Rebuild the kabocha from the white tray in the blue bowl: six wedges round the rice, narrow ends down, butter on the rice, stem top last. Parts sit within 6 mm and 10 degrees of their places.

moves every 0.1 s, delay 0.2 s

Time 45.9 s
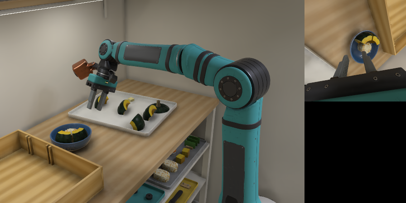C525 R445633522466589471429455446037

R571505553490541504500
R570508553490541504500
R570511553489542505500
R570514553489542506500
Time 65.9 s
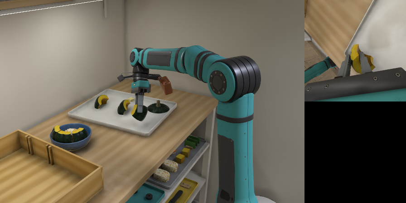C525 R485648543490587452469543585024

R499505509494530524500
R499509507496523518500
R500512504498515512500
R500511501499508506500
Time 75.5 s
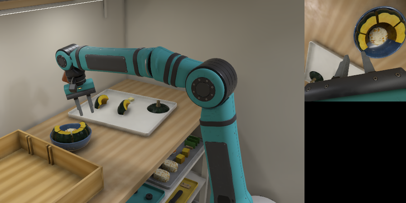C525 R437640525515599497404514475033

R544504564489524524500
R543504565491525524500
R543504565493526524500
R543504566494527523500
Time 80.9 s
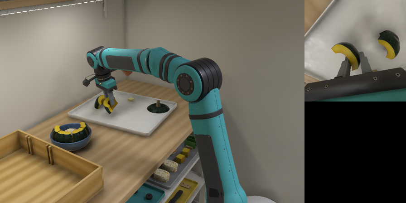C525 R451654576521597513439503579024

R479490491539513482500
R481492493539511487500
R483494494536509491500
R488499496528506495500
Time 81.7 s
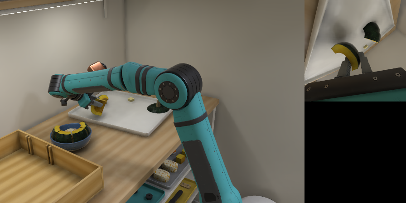C525 R440651572556558559456461581024

hold
hold
R501499500
hold
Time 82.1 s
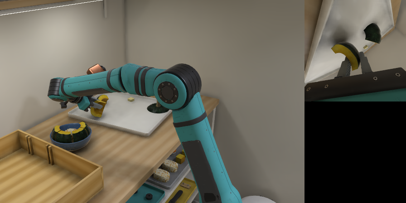C525 R440653572557557560456460580024

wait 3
R502499501
hold
R502499502
R502499501
hold
hold
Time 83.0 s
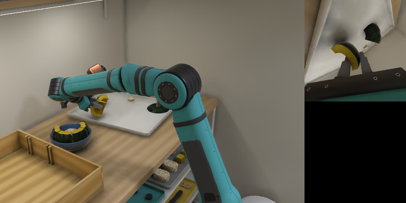C525 R440653572557557560456460580024

R500501499501500500509
R498502498
R495504494501500500509
R492506492500500502509
R491507491497498506509
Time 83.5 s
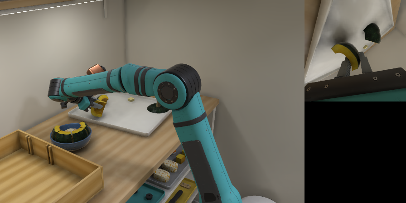C525 R439653572557556561455459580025

R492507493492495512509
R495506496488490520509
R498503498485487526509
R498502499484485530509
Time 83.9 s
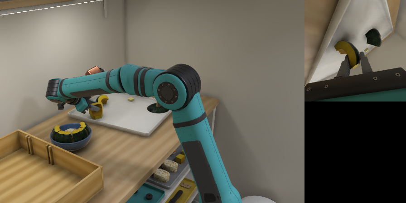C525 R436655570551561560456459580026

R498502499483484531509
R497501498483484531509
R497500498484485531509
R498499498485486528509
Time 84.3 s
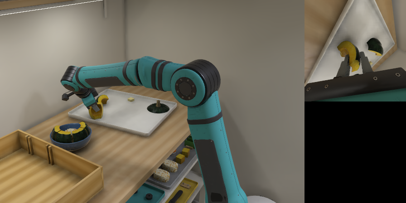C525 R435656570519583553456460580027

R499498499488488524500
R500498499492492516500
R500498499496496509500
hold
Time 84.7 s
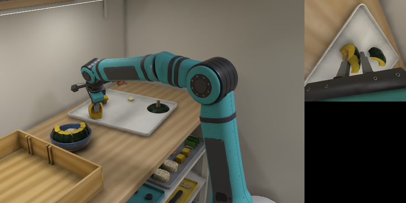C525 R434656569486591539456459580027

hold
hold
hold
R501498500500500500490
R501498500500500500490
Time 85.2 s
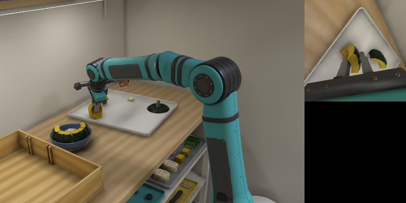C525 R434656569480591536456459580027

R501497500500500500490
R500496500500500500490
R501494499501500500490
R501492499501500500490
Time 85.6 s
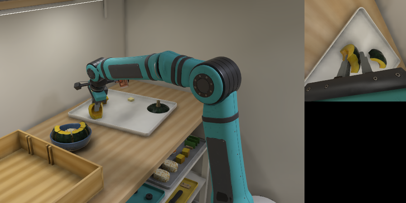C525 R434656569481591536456459580025

R501490499
R500487499
R499478497500499500500
R496469492499498500500
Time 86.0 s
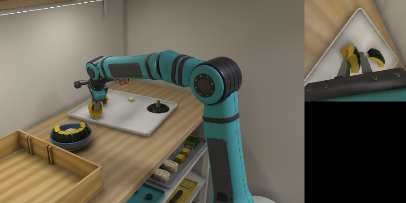C525 R434653569481591537456459580025

R489463480499495500500
R480463466499491499500
R470470450498487499500
R463476439498485498500
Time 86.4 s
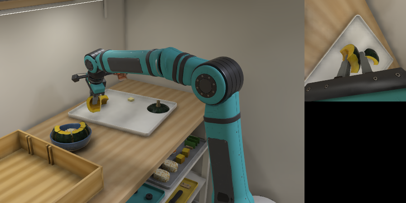C525 R432645566480591535453459579025

R459482433498483498500
R457484431498482498500
R458486431497482499500
R460488434497483499500
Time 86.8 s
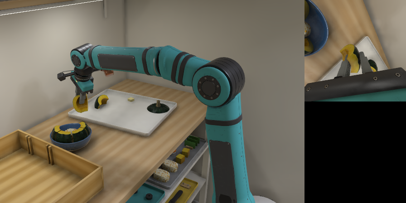C525 R420637547477592530440462570025

R468491446498486499500
R476493460498489499500
R487496477
hold
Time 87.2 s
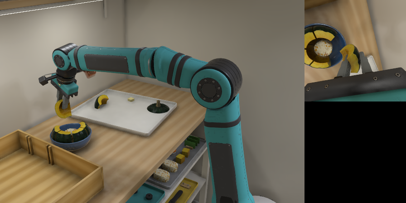C525 R408634527474593524428464559025

hold
R501498499
hold
hold
R502505499500500501509
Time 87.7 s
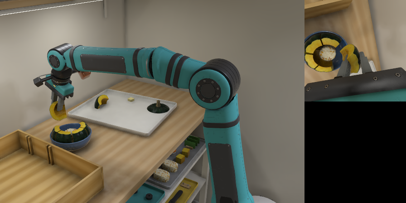C525 R405633523473594522425465557025

R503512498500500502500
R505521497500501503500
R506527496500501504500
R507531495
R507531494
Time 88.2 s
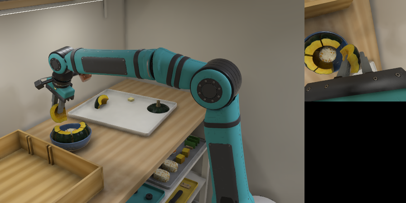C525 R406637523472593522426464557026

R507527494
R506522495
R505518497
R503515498
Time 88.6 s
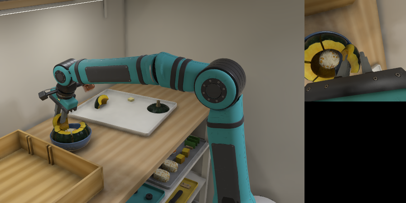C525 R407647521469593522427462557026

R502513499
R502510499
hold
hold
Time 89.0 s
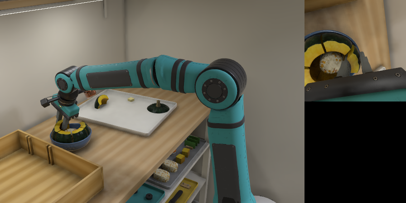C525 R408653521469593522427462557026

hold
hold
R501499500500500500510
R501499500500500500508
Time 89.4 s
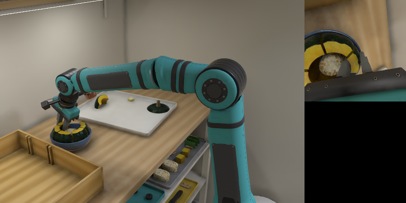C525 R409655520469593522427462557026

hold
hold
R502496499500500499500
R503491498499500499500
R505483496497500497500
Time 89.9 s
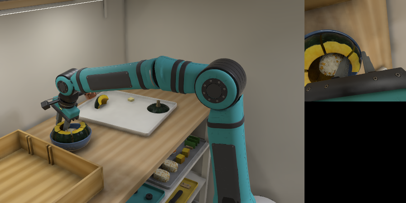C525 R409655520470593522427462557034

R508473495495500495500
R510465494495499494500
R511461495496498495500
R512465500498492496500
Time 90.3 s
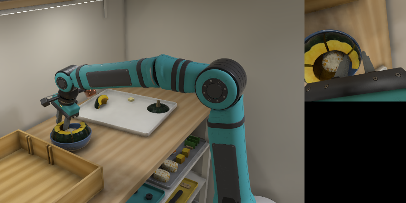C525 R410651520472594520426466558034

R513474509500483498500
R515487520503472499500
R517496531505462500500
R519502538506457501504
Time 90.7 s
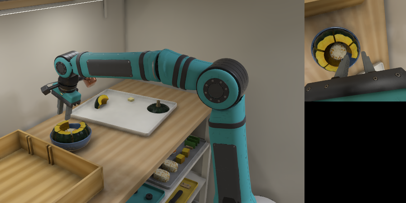C525 R413640519476596515421472554034

R520504542508454503500
R521504545509454504500
R522503545511454506500
R522503547513455506500
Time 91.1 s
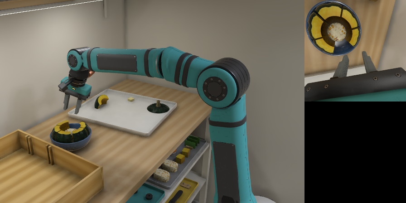C525 R418640530470595508406469512038

R522503547515455508500
R522502548517456508500
R522502548518457509500
R522502549520458509500
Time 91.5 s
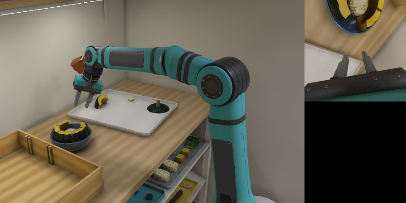C525 R425641545461592503415466461038

R522503549521459510500
R522502549523460510500
R522502549525461510500
R522503549527462510500
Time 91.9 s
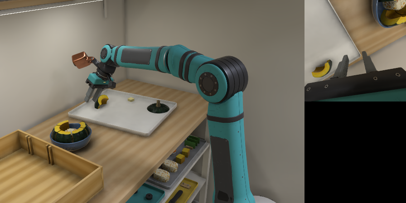C525 R432642561452588501448472420038

R521504549529463509500
R521504548531464509500
R520505547533466508500
R520507546534468508500
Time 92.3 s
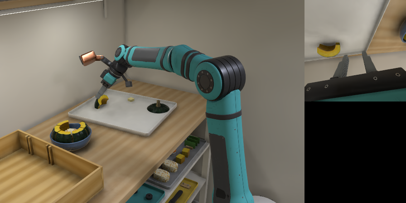C525 R439644577442581502489495401038

R518509544534470507500
R513511538531474505500
R504514529525480503500
R496516519517487502500
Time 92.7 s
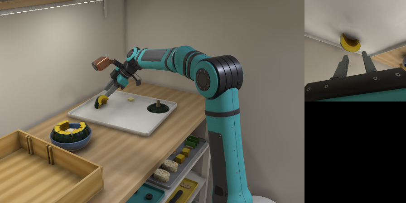C525 R445646592433574507525532408038

R492513510
R492509504
hold
hold
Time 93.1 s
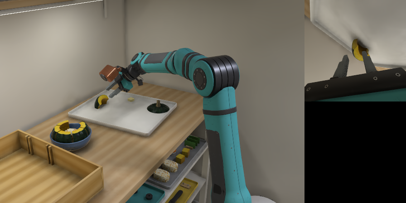C525 R446651600429569511539552424038

hold
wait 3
R499498497
hold
hold
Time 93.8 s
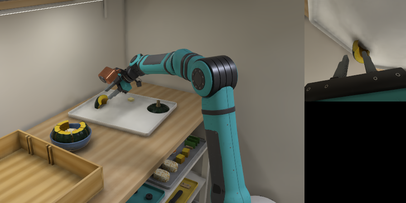C525 R444652601429569511539553425038

hold
hold
R494505500
R488511501501501500500
R482518502
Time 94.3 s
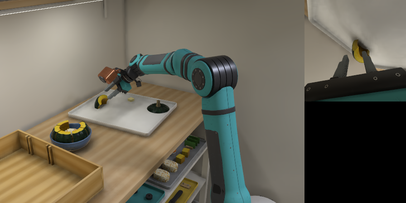C525 R444652600429569511539553425038

R480519502
R482515501500500500500
R487511500
R493505500
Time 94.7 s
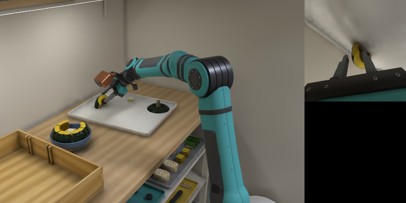C525 R439658601429569512539553425038

hold
R499499499
R500499499500500500463
hold
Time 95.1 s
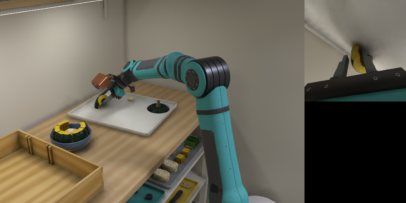C525 R436660602429569512539553424038

R500499499
hold
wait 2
R500494498500500500507
R500489497499500498500
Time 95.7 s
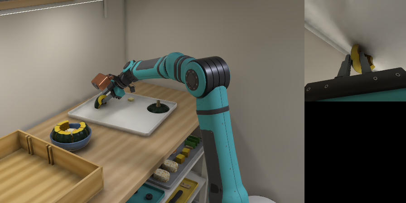C525 R436660602429569512539553424024

R500484492497499493500
R501482485494498486500
R502485476491499475500
R504489470490501466500
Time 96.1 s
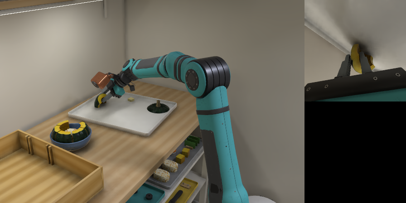C525 R436658601430571511540551424024

R506494466492505460500
R507495465496509457500
R507495466502513457500
R507494468509516458500
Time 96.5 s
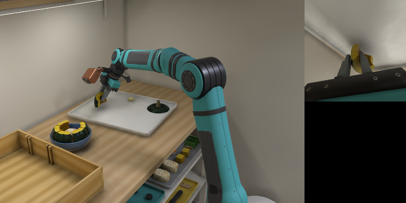C525 R437655593456590503553528420024

R506493470516519461500
R506491472521520464500
R505490474527520469500
R504490476531519473500
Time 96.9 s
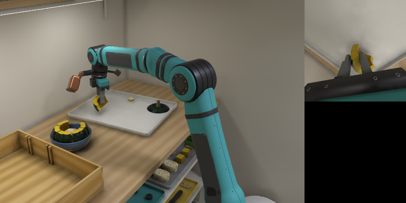C525 R439654583502599511547509412024

R503491478533518478500
R502493481532515483500
R502498486525511489500
R502503492517507493500
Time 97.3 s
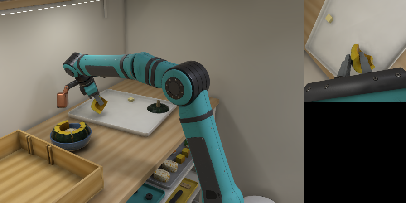C525 R440651575538585536532524409024

R502506496
R501506498
R501504499
hold
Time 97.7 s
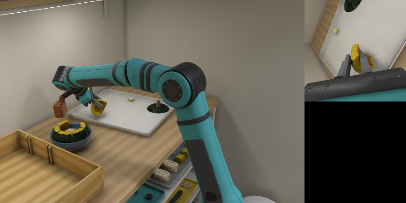C525 R441652572551571550526542413024

hold
hold
R499501499501500500509
R497502498
R492504495
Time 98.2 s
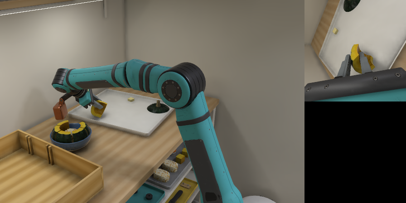C525 R441653572551570550527542413024

R489505494500499501509
R488507493498497505509
R489507495496495511509
R493506496493491520509
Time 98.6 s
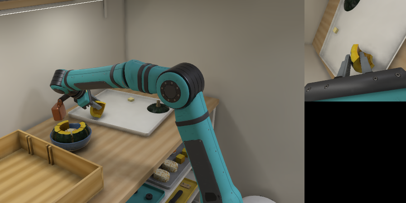C525 R439653571551569551527544414025

R496504499491487527509
R498502499490484532509
R497501499490483533500
R497500499490484531509
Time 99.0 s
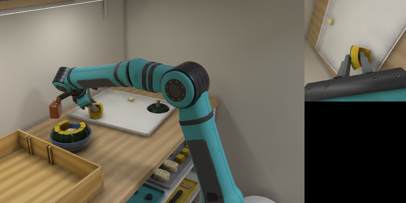C525 R435655569535579550527543414026

R498499499492487527509
R499499500495491519500
hold
hold
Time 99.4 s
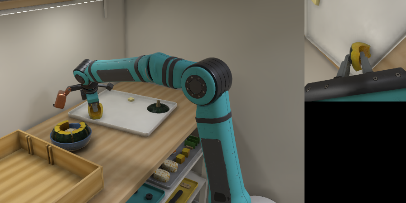C525 R434656569497590543527543414026

R501499500
R501499500500500500500
hold
R501499499500500500490
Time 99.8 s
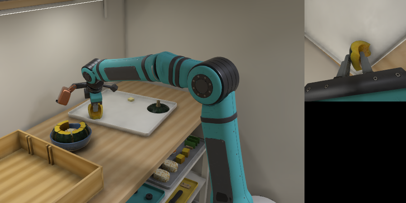C525 R434656569487590541527543414026

hold
R501498499
R501498500500500500490
R501496500500500500490
R501494500500500500490
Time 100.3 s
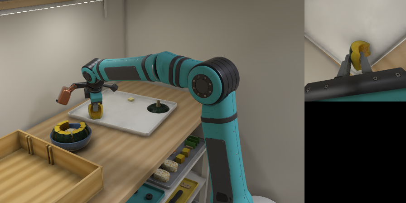C525 R434655569487590541527543414025

R501491499
R501488499
R500483496
R498476491
